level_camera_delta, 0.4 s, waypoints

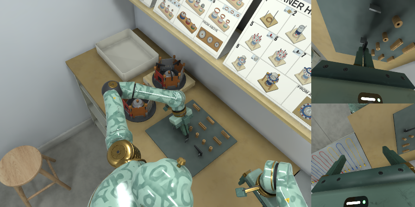R 314 846 224, 0 100 0, -45 0 90, 110. L 137 1082 612, 27 90 -33, 78 0 63, 5. Base. Camera 1169, -1 81 59, 100 1 0

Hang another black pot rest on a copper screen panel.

R499500500 L443449573500450501495 B500500500
